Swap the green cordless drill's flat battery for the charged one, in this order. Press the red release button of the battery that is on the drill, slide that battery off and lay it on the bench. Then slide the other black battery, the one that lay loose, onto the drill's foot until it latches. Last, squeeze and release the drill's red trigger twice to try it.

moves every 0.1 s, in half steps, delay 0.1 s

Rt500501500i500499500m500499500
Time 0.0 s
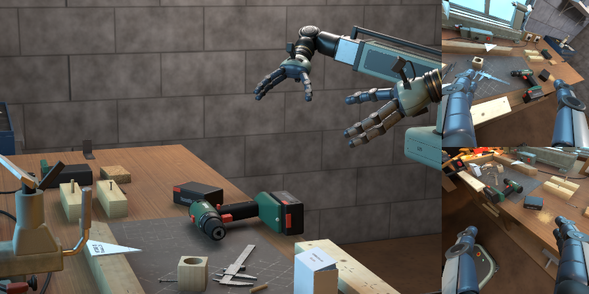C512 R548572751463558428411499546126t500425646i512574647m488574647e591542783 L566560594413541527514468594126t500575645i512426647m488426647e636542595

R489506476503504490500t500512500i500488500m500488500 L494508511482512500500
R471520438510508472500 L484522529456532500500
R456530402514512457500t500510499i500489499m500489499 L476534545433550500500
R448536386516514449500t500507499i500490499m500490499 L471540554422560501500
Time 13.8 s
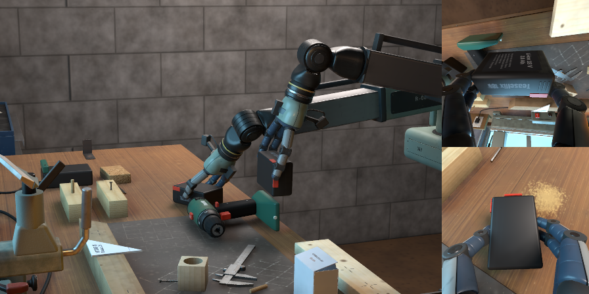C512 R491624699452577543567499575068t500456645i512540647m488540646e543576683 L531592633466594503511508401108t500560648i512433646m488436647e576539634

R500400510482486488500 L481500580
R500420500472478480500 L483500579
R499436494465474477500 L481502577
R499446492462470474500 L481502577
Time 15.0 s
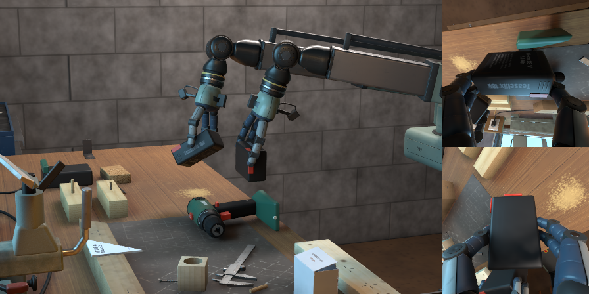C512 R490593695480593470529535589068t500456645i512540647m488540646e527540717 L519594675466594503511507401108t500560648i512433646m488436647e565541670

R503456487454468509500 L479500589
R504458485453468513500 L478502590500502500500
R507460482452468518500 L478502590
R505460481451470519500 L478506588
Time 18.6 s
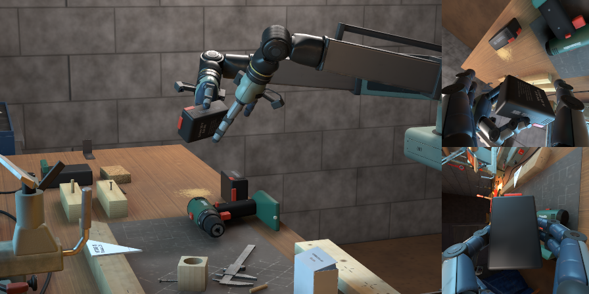C512 R494576680492544410479587544068t500456645i512541647m488540646e524551735 L510576674461577550452529417126t500576646i512426647m488426647e558534648

L497440421520534555500
L496442422520534555500
L492450434518530551500
L477476474514524540500
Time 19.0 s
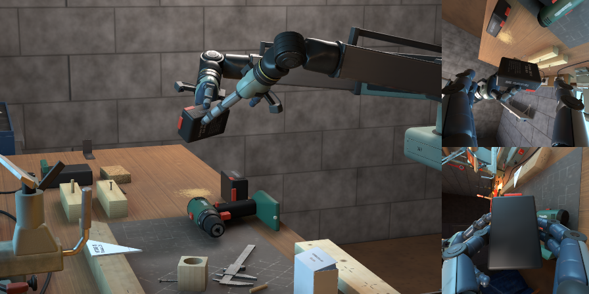C512 R494576680492544410479587544068t500456645i512541647m488540646e524551735 L509566661452557567429519432126t500576646i512426647m488426647e563536628

L465504515510514526500
L469516532
hold
hold
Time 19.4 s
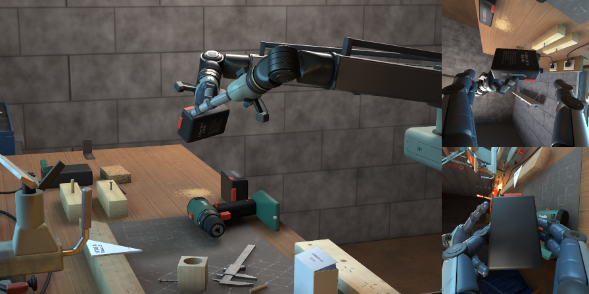C512 R494576680492544410479587544068t500456645i512541647m488540646e524551735 L504565662450546574421512440126t500576646i512426647m488426647e559541623

hold
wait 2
L489508517500502500500
R503496500 L478518531
L470524540
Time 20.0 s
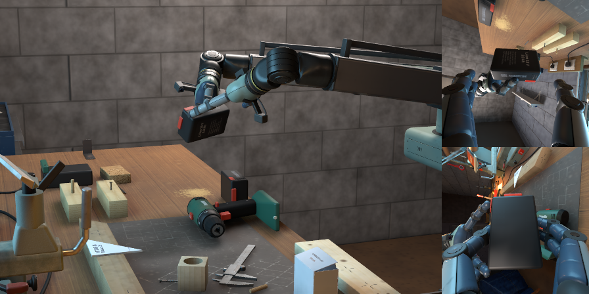C512 R494576680492544410479587544068t500456645i512541647m488540646e524551735 L503566664450545574421512440126t500576646i512426647m488426647e557543625

L473522540
L476520539
L479520535
L485514524
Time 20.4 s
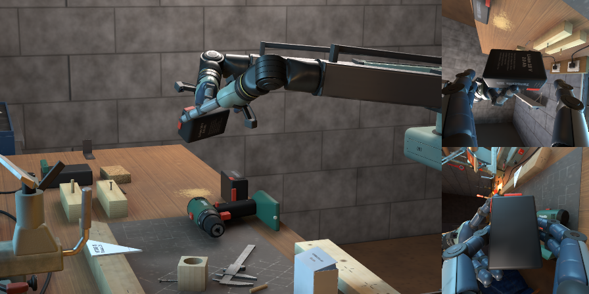C512 R494576680492544410479587544068t500456645i512541647m488540646e524551735 L499570670451545574421512440126t500576646i512426647m488426647e553545629

hold
hold
Lt500494500i500506500m500506500
Lt500488500i500512500m500512500
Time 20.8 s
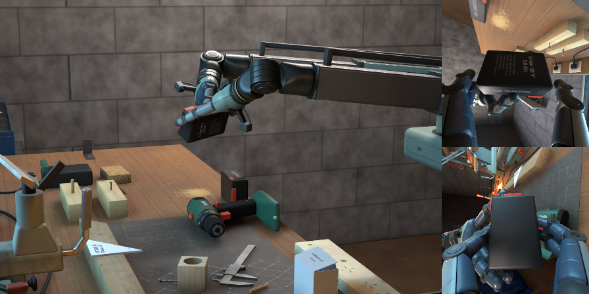C512 R494576680492544410479587544068t500456645i512541647m488540646e524551735 L496572673451545574421512440126t500575646i512426647m488426647e551547632

hold
Lt500491499i500510499m500509499
Lt500493499i500498499m500497499
Lt500497502i500504501m500504501
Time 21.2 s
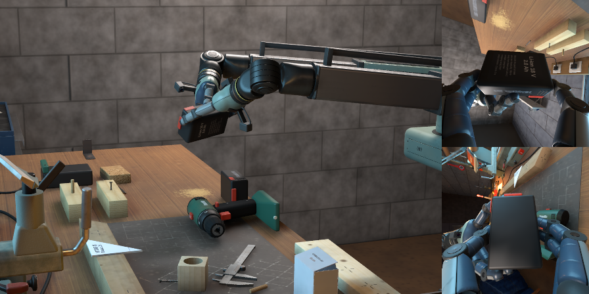C512 R494576679492544410479587544068t500456645i512541646m488540646e524551735 L497572673451545574421512440109t500564645i512437646m488437647e551547632

Lt500485504i500515503m500515503
Lt500473504i500526503m500526503
Lt500472502i500525502
Lt500469500i500528501m500527501
hold
Lm500528501
Lm500527501
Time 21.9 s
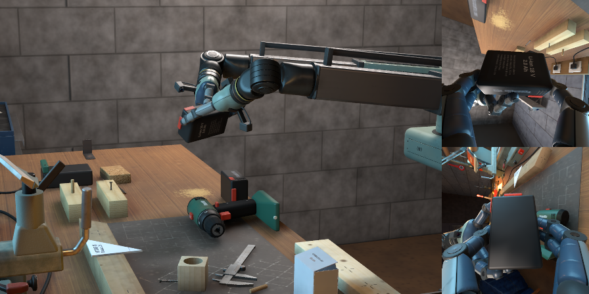C512 R494576680492544410479587544068t500456645i512541646m488540646e524551735 L497572673451545574421512440106t500561646i512438647m488438647e551547632

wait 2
Rt500516498i500486498m500486498
Rt500501500i500500501m500500501
Rt500498500i500502500m500502500
Rt500496500i500504500m500504500
Rt500492500i500508500m500508500 L502496501
Ri500508500m500509500
Rt500497500i500506500m500506500
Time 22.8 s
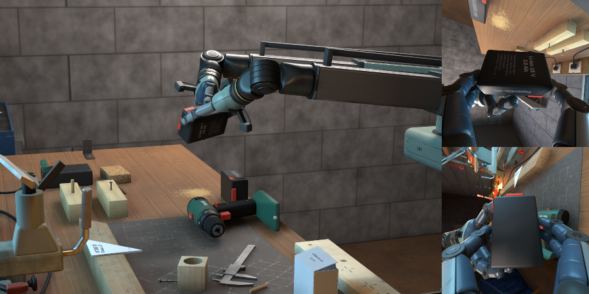C512 R494576680492543410479587544081t500450645i512548647m488547647e524551735 L496572673451546574421512440106t500561646i512438647m488438647e551547632

Ri500502500m500502500
R503490518t500496500i500505500m500504500 L502500488
R505474551 L500510469
R513468567506498499500t500513500i500489500m500489500 L506518451500496497500
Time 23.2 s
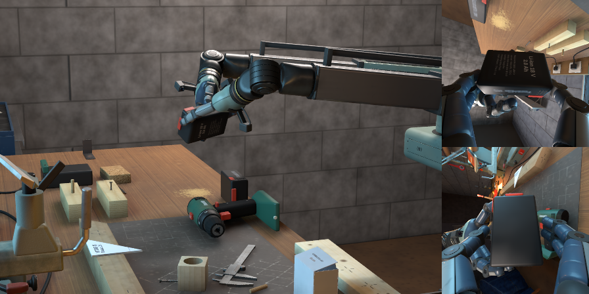C512 R494575681492544410479587544090t500446646i512553647m488553647e524551735 L496573672451546574421512440106t500562646i512438647m488438647e551547632

R521480556517496498500t500514500i500490500m500489500 L521522445496488489500
R529504524530490498500i500490500m500490500 L544524448491478480500
R535526492542486498500t500505500 L568522455484466469500
R540542470551484498500t500502500i500496500m500496500 L582520459479458462500
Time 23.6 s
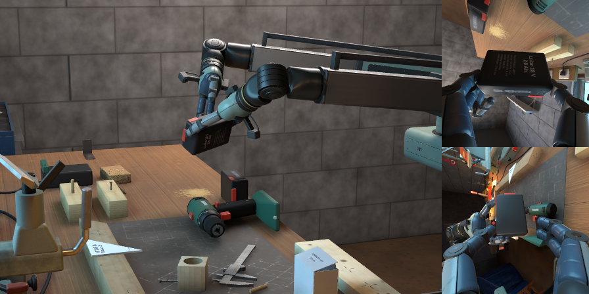C512 R498575689496556417477580555068t500459646i512544647m488543647e525544739 L502578663448554566429516431106t500562646i512439647m488438647e558548627

R542546462555484499500t500502500i500496500m500495500 L591520461479454460500
R541548459555484499500i500495500 L591520461479452460500
R541550459555484499500t500504499i500497499m500498499 L591520461479450462500
R543550457557482497500t500511499i500492499m500493499 L593522462478446470500
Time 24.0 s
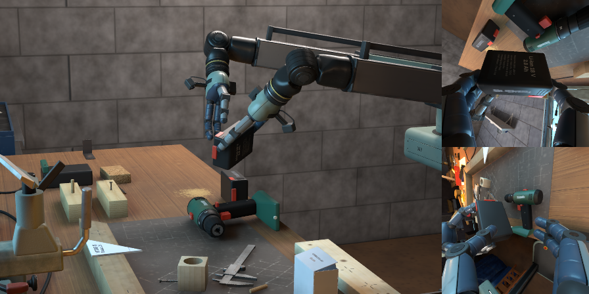C512 R505584683504579439472560575061t500461645i512539647m488538647e527540723 L517583655448573544455520413106t500562646i512439647m488438647e573542633

R543550457557482497500t500499500i500499500m500499500 L594522463479442478500
R543554457555484499500t500497500m500501500 L594522463479440485500
R541560456550486499500 L593524462479438491500
R538574453540488499500t500498500 L594526463478438495500
